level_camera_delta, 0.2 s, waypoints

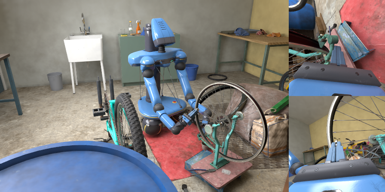R 399 799 1605, 74 -58 33, 45 8 -89, 5. L 477 1030 1603, -35 54 -76, 23 84 49, 0. Base. Camera 1270, -1 38 93, 100 2 0

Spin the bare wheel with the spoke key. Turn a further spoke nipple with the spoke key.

R503504501507501486495 L500499500500500500500 B500500500
